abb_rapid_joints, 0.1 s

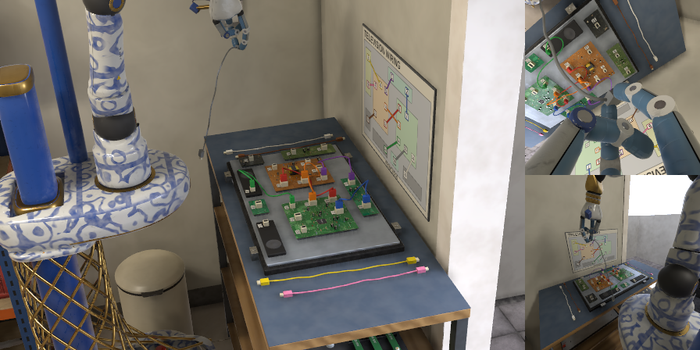R joints -88 -16 -53 102 -16 73 11, 412 139 407, 23 10 -97, 87 42 25, 21, tips 0 28 102, 12 3 149, -14 4 150. Torso joints 590. Base. Camera 105 -1732 1053, 16 86 -49, 97 -22 -6
MoveAbsJ [-87.7,-15.5,-53.2,102.4,-15.9,72.9,11.1], vmax, fine, tool0;
g_MoveTo 20.6;
Set_thumb [0.0,28.1,102.4];
Set_index [12.2,2.7,149.3];
Set_middle [-13.9,3.5,149.7];
Set_torso [590.4];
Set_base [0.0,0.0,0.0];

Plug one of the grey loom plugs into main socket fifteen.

MoveAbsJ [-87.6,-20.9,-58.8,101.6,-18.5,79.5,-1.8], vmax, fine, tool0;
g_MoveTo 5.8;
Set_thumb [0.0,28.3,103.1];
Set_index [0.7,0.6,143.9];
Set_middle [-0.7,0.9,144.3];
Set_base [0.0,0.1,0.0];
